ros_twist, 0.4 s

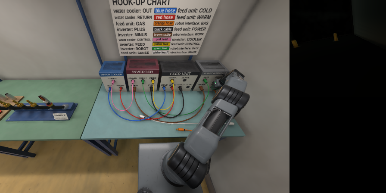R 572 -428 66, 39 -1 -92, -2 -100 0, 14. Base. Camera 17 164 628, 65 -2 -76, -3 -100 0

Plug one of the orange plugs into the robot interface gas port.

twist: {linear: {x: -0.012, y: -0.002, z: 0.002}, angular: {x: 0.00, y: 0.00, z: 0.01}}
gripper: {position: 0.028}
cmd_vel: {linear: {x: 0.001, y: 0.000}, angular: {z: 0.003}}
